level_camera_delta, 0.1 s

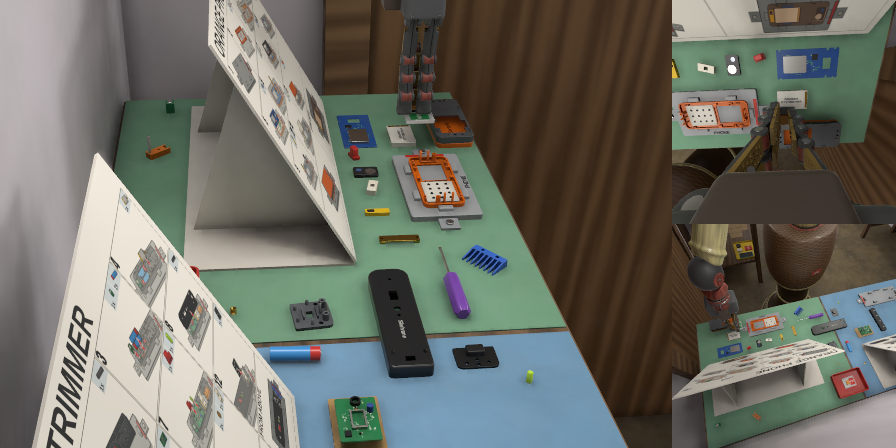R 115 545 1190, 0 100 0, -11 0 99, 11. Base. Camera 1418, 1 53 85, 100 -2 0

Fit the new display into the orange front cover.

R508500450499500500496 B500500500
